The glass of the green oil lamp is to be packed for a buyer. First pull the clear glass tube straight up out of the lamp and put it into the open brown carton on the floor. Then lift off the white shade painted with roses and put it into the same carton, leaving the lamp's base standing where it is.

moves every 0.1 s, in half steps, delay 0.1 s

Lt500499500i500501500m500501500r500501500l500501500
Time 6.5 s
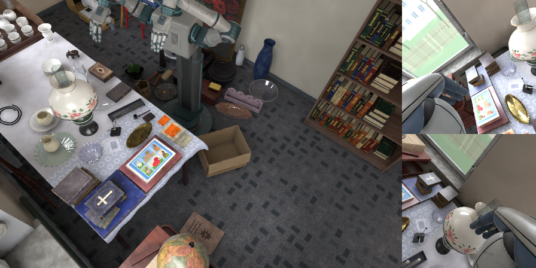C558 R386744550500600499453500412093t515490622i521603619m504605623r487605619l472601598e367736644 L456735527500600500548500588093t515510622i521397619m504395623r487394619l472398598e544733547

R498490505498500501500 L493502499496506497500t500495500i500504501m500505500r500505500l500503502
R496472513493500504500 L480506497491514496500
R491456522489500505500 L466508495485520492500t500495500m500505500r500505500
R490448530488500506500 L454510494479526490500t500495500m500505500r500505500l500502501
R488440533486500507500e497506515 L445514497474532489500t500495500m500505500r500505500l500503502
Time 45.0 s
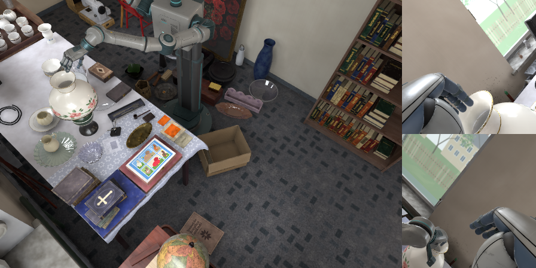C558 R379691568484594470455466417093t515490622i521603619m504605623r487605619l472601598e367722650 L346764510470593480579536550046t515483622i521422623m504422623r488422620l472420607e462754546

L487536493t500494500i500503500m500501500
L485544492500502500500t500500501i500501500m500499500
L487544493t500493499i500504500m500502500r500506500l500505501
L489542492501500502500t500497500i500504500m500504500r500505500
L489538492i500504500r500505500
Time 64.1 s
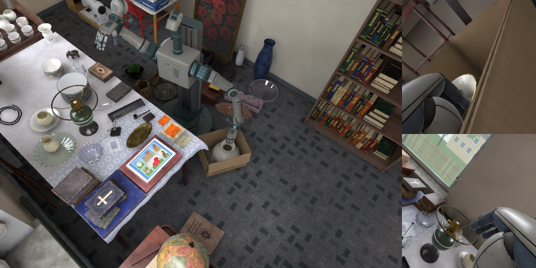C558 R379779568484594470455466417093t515490622i521603619m504605623r487605619l472601598e367809650 L577999560495598480548520586003t516461622i521439622m505446623r488445619l474443607e570901598

Lt500504500i501495500m500495500r500494500l499495500
Lt499518499i501482500m500484500r500487500l499482500
Lt499517500i500481500m500487500r500484500l498484500
Lt499512500i499489500m499487500l500488499
Li499501500r500493500
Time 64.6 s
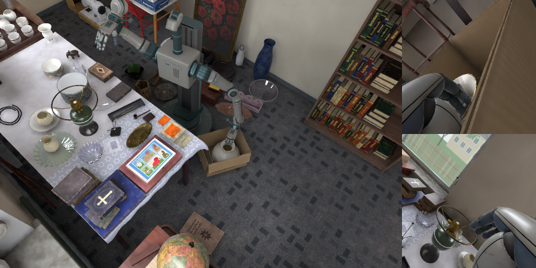C558 R379779568484594470455466417093t515490622i521603619m504605623r487605619l472601598e367809650 L577999560495598481548520586036t515477622i522421623m505432623r488430619l472426608e570901598

Li499507500
hold
hold
L503474501t500504500i500496500m500495500r500495500l499496500
L505448504
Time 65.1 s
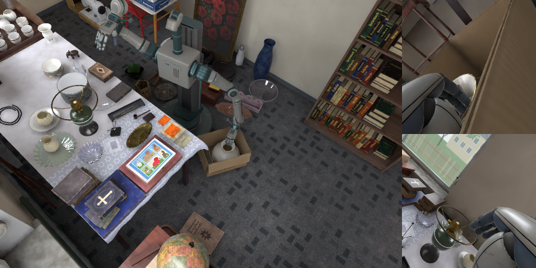C558 R379779568484594470455466417093t515490622i521603619m504605623r487605619l472601598e367809650 L577999560495598481547520586037t515479622i521427623m504427623r488426619l473424607e570901598

L504430507
L500418504500500500500r500499500l500499500
L501404502
L503394501e539388484
L500392500e528388476
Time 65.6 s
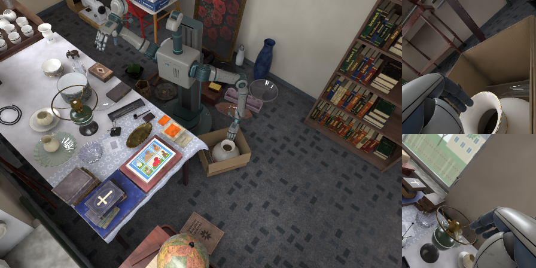C558 R379779568484594470455466417093t515490622i521603619m504605623r487605619l472601598e367809650 L578999561495598481548519586046t515483622i521422623m504422623r487422619l472420607e583878599

L499396498e518394477
L499414498e509414486
Re500502500 L502436499e502438495
L504464498
hold
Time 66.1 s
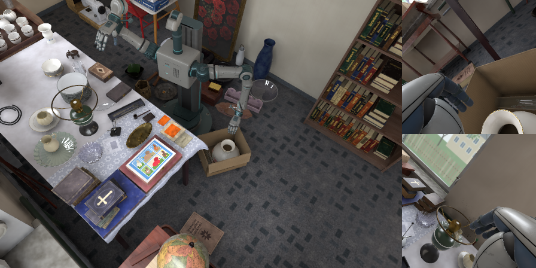C558 R379779568484594470455466417093t515490622i521603619m504605623r487605619l472601598e367809650 L577978562495598481548519586046t515483622i521422623m504422623r487422619l472420607e588852595

hold
L502500499
hold
hold
hold
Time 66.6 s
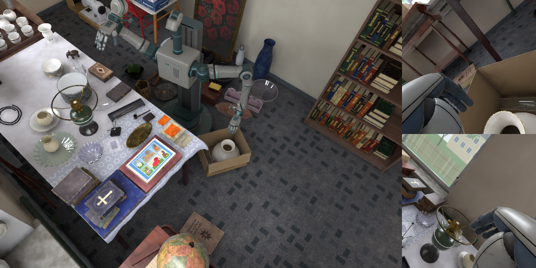C558 R379779568484594470455466417093t515490622i521603619m504605623r487605619l472601598e367809650 L577977561495598481548519586046t515483622i521422623m504422623r487422619l472420607e587851595

hold
hold
hold
hold
hold
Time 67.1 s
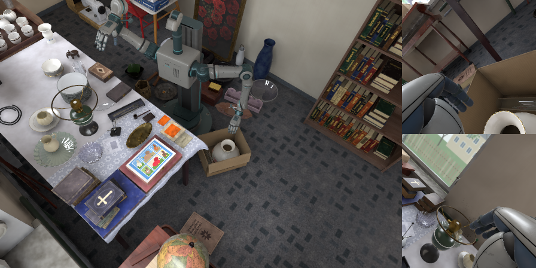C558 R379779568484594470455466417093t515490622i521603619m504605623r487605619l472601598e367809650 L577977561495598481548519586046t515483622i521422623m504422623r487422619l472420607e587851595

done
